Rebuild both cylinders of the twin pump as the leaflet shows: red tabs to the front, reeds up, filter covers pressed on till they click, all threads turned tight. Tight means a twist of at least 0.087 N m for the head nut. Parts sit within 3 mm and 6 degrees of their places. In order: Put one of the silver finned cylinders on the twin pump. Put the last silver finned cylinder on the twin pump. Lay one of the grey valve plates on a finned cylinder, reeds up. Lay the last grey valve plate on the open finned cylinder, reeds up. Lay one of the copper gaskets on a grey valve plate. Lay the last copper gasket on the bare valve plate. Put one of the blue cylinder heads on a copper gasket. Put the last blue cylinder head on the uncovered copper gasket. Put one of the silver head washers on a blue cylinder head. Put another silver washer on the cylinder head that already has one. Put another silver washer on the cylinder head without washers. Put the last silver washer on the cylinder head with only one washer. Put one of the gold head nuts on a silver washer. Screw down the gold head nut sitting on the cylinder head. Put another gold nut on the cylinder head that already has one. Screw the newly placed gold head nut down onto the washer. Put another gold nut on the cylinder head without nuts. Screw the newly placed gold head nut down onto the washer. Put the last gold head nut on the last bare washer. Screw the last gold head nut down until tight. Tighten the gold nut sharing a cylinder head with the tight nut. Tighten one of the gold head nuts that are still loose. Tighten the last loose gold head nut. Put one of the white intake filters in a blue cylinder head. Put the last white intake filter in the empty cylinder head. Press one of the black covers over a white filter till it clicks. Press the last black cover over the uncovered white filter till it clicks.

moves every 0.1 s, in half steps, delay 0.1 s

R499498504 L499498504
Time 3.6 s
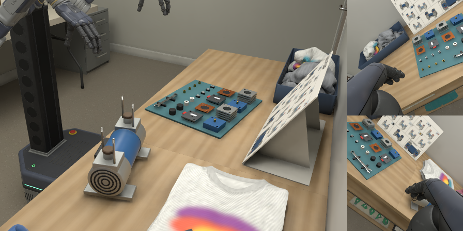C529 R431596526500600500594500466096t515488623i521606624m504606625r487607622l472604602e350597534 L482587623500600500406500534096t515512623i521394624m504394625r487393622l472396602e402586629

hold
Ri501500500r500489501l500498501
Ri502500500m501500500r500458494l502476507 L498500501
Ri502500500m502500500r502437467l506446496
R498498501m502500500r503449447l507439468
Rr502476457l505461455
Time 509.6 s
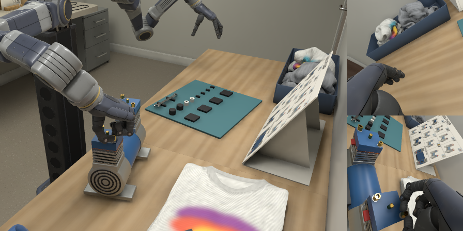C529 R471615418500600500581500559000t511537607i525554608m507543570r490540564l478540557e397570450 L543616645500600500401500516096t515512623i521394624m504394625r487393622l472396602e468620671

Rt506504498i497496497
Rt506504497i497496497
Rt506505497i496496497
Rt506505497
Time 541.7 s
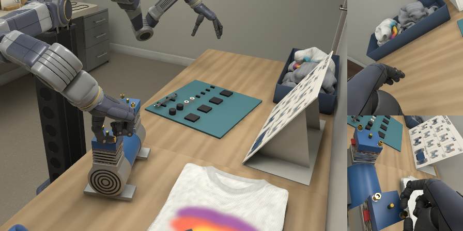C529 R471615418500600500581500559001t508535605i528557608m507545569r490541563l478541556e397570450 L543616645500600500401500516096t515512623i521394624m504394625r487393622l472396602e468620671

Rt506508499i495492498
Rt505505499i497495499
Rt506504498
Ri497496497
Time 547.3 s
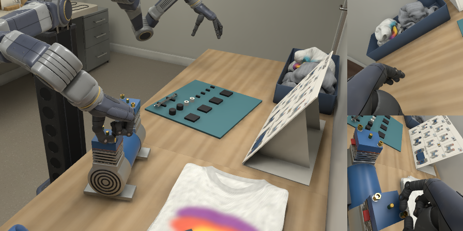C529 R471615418500600500581500559000t510538606i526553607m506544568r490541561l478540555e397570450 L543616645500600500401500516096t515512623i521394624m504394625r487393622l472396602e468620671

Rr500500501
Rt506505498i496495497
Rt506505497
Rt506506497i496495497m500500501
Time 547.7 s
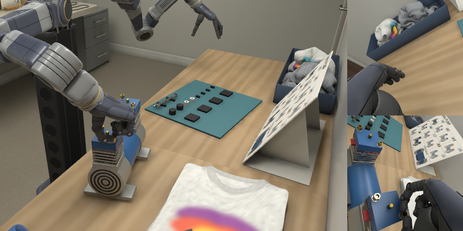C529 R472615418500600500581500559000t513536607i524555608m506544569r490541562l479540556e397570450 L543616645500600500401500516096t515512623i521394624m504394625r487393622l472396602e468620671

Rt506506496i497495496
Ri497495496
Rt505506496
hold
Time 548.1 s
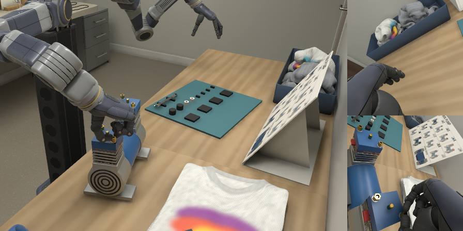C529 R471615418500600500581500559000t517536606i519556608m506544570r490541562l479540556e397570450 L543616645500600500401500516096t515512623i521394624m504394625r487393622l472396602e468620671

Rt502499500i500500499
Rt502498500i500503500
Rt501497500i499505500
Rt499498500i501504500
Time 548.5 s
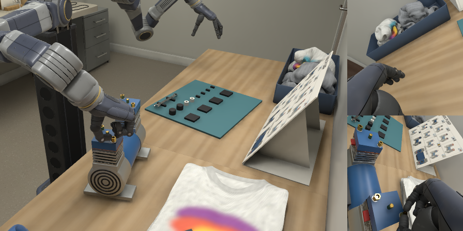C529 R471615418500600501581500559003t519534606i519559608m506544570r490541562l479540556e397570450 L543616645500600500401500516096t515512623i521394624m504394625r487393622l472396602e468620671

Rt494499500i505501500
Rt491501500i508498500
Rt491502500i508496500
Rt495503500i504495500
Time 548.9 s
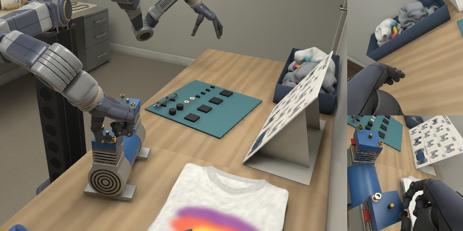C529 R471616418500600500581500559003t510534606i526559608m506544570r490541562l479540556e397570450 L543616645500600500401500516096t515512623i521394624m504394625r487393622l472396602e468620671

Rt501506499i499494498
Rt505508498i495492497
Rt506508498i495492497
Rt506505498i497495498
